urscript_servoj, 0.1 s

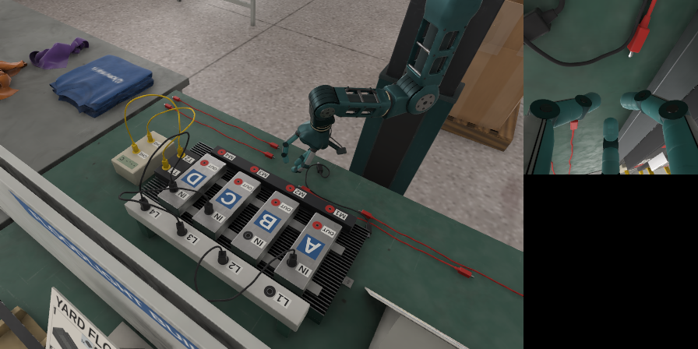R joints 41 -10 110 -16 -110 -24, 276 -205 59, 34 -29 -90, 88 -23 41, 27, tips 0 -22 152, 19 11 152, -19 11 153. Torso joints 811. Base. Camera 911 99 769, -56 -37 -74, -57 82 3
servoj([0.7084, -0.1790, 1.9262, -0.2786, -1.9278, -0.4264])
rq_move(208)
set_thumb([0.000, -0.022, 0.152])
set_index([0.019, 0.011, 0.152])
set_middle([-0.019, 0.011, 0.153])
set_torso([0.811])
set_base([0.000, 0.000, 0.0000])

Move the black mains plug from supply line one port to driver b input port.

servoj([0.6855, -0.1780, 1.9267, -0.3822, -1.9021, -0.7471])
rq_move(207)
set_index([0.019, 0.011, 0.153])
set_base([0.000, 0.000, -0.0006])
